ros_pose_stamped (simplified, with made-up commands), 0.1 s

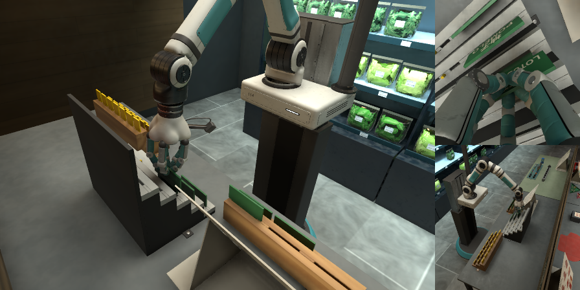R 617 70 179, 11 1 -99, 99 0 11, 12, tips 0 -9 146, 11 -3 147, 8 14 146, -8 14 147, -11 -3 147. Base. Camera 925 573 627, -58 -61 -55, -74 68 3
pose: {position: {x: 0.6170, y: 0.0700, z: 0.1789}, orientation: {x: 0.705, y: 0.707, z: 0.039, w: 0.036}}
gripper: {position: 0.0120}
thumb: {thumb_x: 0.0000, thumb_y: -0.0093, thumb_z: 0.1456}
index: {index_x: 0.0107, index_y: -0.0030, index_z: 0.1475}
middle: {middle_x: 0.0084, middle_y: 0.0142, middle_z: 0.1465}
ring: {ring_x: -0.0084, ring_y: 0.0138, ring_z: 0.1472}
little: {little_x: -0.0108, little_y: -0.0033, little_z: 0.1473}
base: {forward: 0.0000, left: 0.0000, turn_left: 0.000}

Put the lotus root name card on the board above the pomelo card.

pose: {position: {x: 0.6164, y: 0.0696, z: 0.1789}, orientation: {x: 0.705, y: 0.707, z: 0.039, w: 0.036}}
gripper: {position: 0.0000}
thumb: {thumb_x: 0.0000, thumb_y: -0.0069, thumb_z: 0.1443}
index: {index_x: 0.0065, index_y: 0.0009, index_z: 0.1446}
middle: {middle_x: 0.0063, middle_y: 0.0093, middle_z: 0.1442}
ring: {ring_x: -0.0059, ring_y: 0.0081, ring_z: 0.1446}
little: {little_x: -0.0077, little_y: 0.0007, little_z: 0.1444}
base: {forward: 0.0000, left: 0.0002, turn_left: 0.000}
